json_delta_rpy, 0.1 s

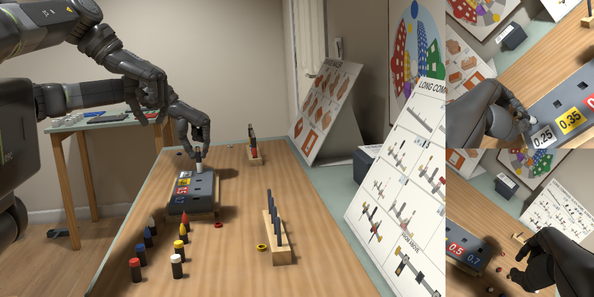R 434 -150 232, 0 0 -100, 100 0 0, 4, tips 15 33 124, 16 61 124, 6 44 74, -10 40 66, -21 39 59. L 494 97 94, 2 0 -100, -100 7 -2, 3, tips 15 -34 125, 16 -60 126, 6 -45 63, -10 -43 56, -22 -41 51. Base. Camera 581 -996 371, -2 97 -24, 100 0 -10

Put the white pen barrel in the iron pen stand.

{"right": {"grip": 0.00, "thumb": {"thumb_x": 1.2, "thumb_y": 12.4, "thumb_z": -4.0}, "index": {"index_x": 2.5, "index_y": -11.7, "index_z": -3.1}, "middle": {"middle_x": 0.0, "middle_y": -0.1, "middle_z": -1.6}, "ring": {"ring_x": 0.0, "ring_y": -0.8, "ring_z": -2.5}, "little": {"little_x": -0.1, "little_y": 0.0, "little_z": -1.5}}, "left": {"grip": 0.05, "thumb": {"thumb_x": 0.8, "thumb_y": 1.6, "thumb_z": 0.2}}}
